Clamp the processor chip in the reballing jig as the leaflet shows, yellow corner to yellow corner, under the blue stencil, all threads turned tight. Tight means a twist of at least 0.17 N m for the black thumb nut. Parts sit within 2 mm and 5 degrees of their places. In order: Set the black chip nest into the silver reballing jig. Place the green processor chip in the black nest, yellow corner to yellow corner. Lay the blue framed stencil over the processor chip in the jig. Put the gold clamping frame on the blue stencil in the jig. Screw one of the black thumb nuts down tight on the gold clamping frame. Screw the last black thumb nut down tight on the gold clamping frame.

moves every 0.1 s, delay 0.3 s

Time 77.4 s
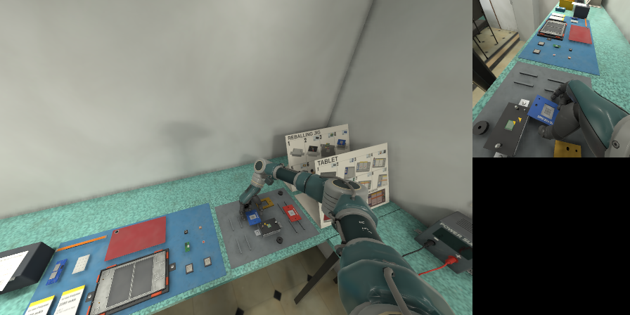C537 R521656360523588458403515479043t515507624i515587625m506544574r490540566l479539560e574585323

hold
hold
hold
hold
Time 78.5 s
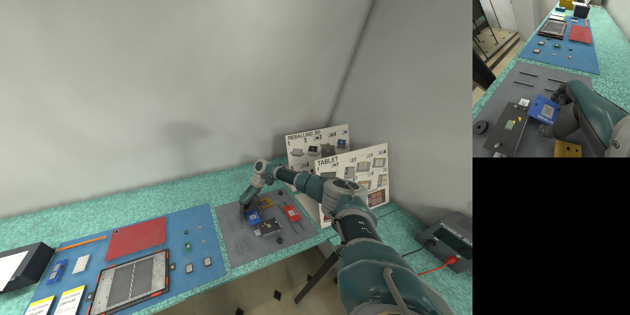C537 R522656360523588458403515479038t515511624i515583625m506544574r490540566l479539560e574585323

Rt501517497i502482496m500500497r500500497l500500497
Rt502526495i503475494
Ri503476494m500500497r500500497l501500497
Rt502528494i503474494m500500497r500500497
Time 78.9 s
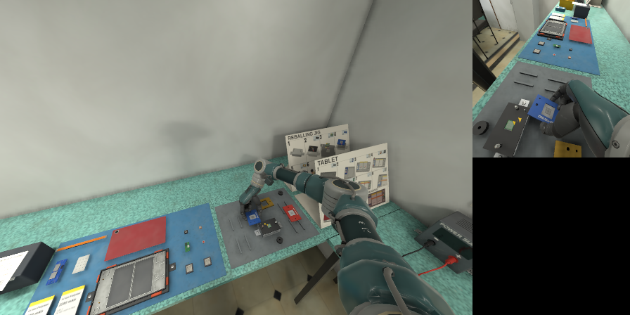C537 R521656360523588458403515479031t515514625i515578626m506544574r490540566l479539559e574585323

Rm500500497l501501498
Rm500500497r500500497l500500498
hold
Ri503474493m500500497r500501497l500500498
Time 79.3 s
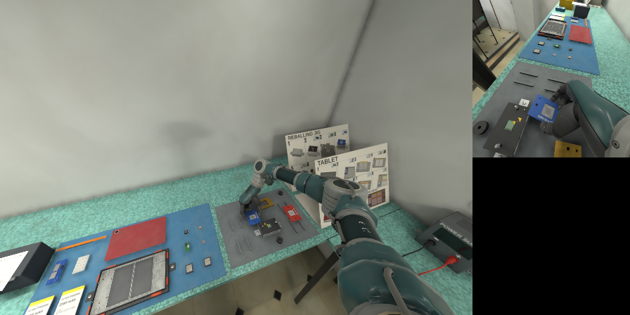C537 R521656360523588458403515479029t515515624i515576625m506544570r490540562l479540556e574585323

R500498499
R499496500m500500497r500501498l500501498
R499492502
R498488503m500501498r500501498l500501499
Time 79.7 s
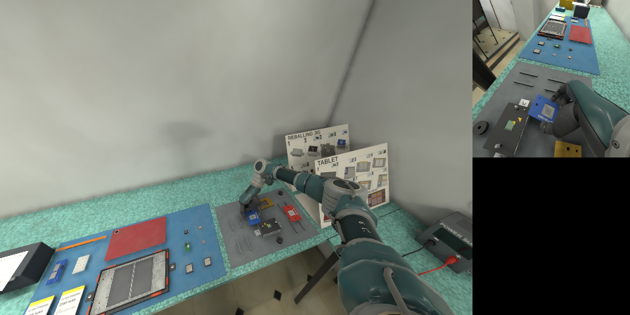C537 R521656360523588458403515479029t515516624i515576625m506544567r490540559l479540553e574585323

R498485503
R498486501
R500488499
R504489496501504500500
